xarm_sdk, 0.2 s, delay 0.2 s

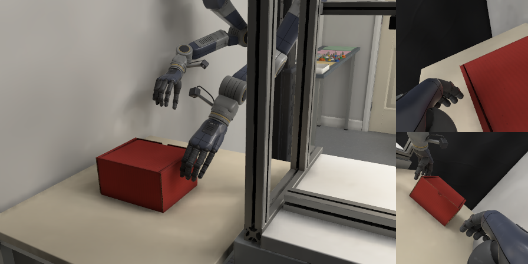R 311 -244 155, 38 7 -92, 91 16 39, 74, tips 15 2 124, 21 91 126, 4 92 125, -13 92 121, -27 92 108. L 614 37 92, 5 -27 -96, -100 -7 -3, 80, tips 15 1 124, 21 -94 125, 4 -94 125, -12 -94 122, -27 -95 107. Base. Camera 1452 559 549, -81 -49 -34, -51 86 -3
right.set_servo_cartesian([310.8, -244.1, 155.5, 157.2, -0.1, 100.1])
right.set_gripper_position(655)
right.move_thumb(14.5, 2.4, 124.4)
right.move_index(21.2, 91.2, 125.8)
right.move_middle(3.8, 91.5, 125.1)
right.move_ring(-12.7, 92.1, 121.1)
right.move_little(-27.1, 92.0, 108.2)
left.set_servo_cartesian([613.9, 36.6, 92.0, -178.2, -15.6, -86.3])
left.set_gripper_position(710)
left.move_thumb(15.1, 1.2, 124.5)
left.move_index(20.9, -94.2, 125.0)
left.move_middle(4.4, -93.9, 125.3)
left.move_ring(-12.5, -94.5, 121.6)
left.move_little(-27.3, -95.3, 106.9)
base.move(0.0, 0.0, 0.0)

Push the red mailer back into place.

right.set_servo_cartesian([310.9, -244.1, 155.5, 157.2, -0.2, 100.1])
right.set_gripper_position(659)
right.move_thumb(14.6, 2.8, 124.3)
right.move_index(21.3, 91.1, 125.9)
right.move_middle(3.8, 90.9, 125.1)
right.move_ring(-12.6, 91.5, 121.1)
right.move_little(-27.4, 92.6, 108.4)
left.set_servo_cartesian([613.7, 29.6, 92.4, -178.2, -15.6, -86.3])
left.set_gripper_position(713)
left.move_thumb(15.2, 1.4, 124.4)
left.move_index(20.9, -94.1, 125.5)
left.move_middle(4.4, -94.0, 125.3)
left.move_ring(-12.4, -94.7, 121.6)
left.move_little(-28.0, -96.2, 106.4)
base.move(-0.2, 0.0, 0.0)
